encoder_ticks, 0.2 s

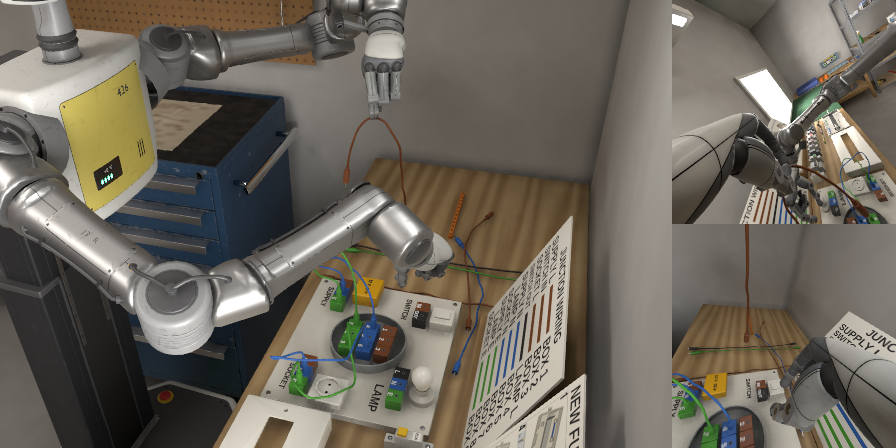R joints 65 29 -54 81 87 -61 4, 684 49 201, -30 20 -93, 54 84 0, 14, tips 15 30 134, 16 72 135, 7 47 80, -11 44 71. L joints 64 63 -29 117 104 -64 -4, 592 124 471, 9 -30 -95, -30 90 -31, 0, tips 19 -46 123, 20 -58 124, 7 -49 67, -11 -46 60. Torso joints 801. Base. Camera 912 -895 966, -30 77 -56, 94 35 -3
2793,2375,1429,2974,3042,1358,2099,14,15,30,134,16,72,135,7,47,80,-11,44,71,2771,2761,1722,3384,3233,1319,2002,0,19,-46,123,20,-58,124,7,-49,67,-11,-46,60,801,0,0,2048

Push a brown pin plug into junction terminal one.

2792,2374,1428,2975,3040,1360,2100,14,15,29,134,16,72,135,7,47,80,-11,43,71,2804,2703,1695,3349,3230,1320,1977,0,21,-62,115,22,-41,115,7,-48,68,-11,-46,60,802,0,0,2048
